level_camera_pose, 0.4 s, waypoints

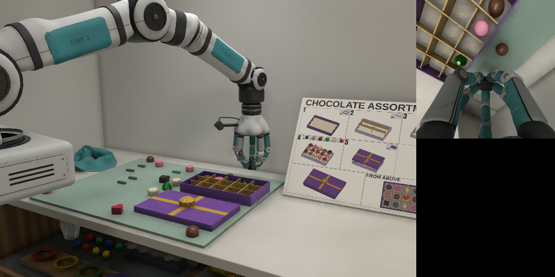R 126 328 1151, 0 100 0, 73 0 68, 26, tips 0 -20 146, 17 -6 146, 12 16 146, -12 17 147, -17 -6 147. Base. Camera 401, 0 21 98, 100 1 0
R532582538500600500573500568026t500500500i500500500m500500500r500500500l500500500 B500500500

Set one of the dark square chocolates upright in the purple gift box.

R533582524500600500589500545011t500508496i492504496m492490494r507490494l513505493
